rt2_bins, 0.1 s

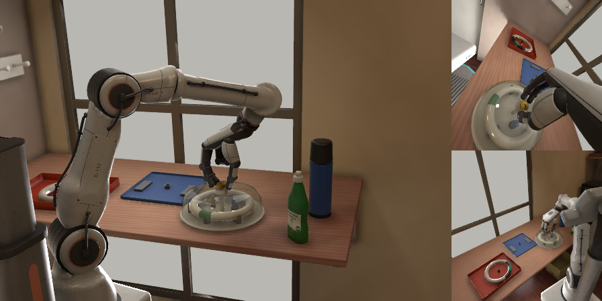R 504 -150 870, -1 1 -100, 17 99 1, 32, tips 21 40 176, 34 93 178, 9 94 178, -14 57 94, -30 55 84. Base. Camera -749 -806 1433, 85 43 -31, 44 -90 -3

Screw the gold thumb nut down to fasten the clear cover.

0 128 128 128 128 128 128 210 128 128 128 128 128 128 128 128 128 128 128 128 128 128 128 128 128 128
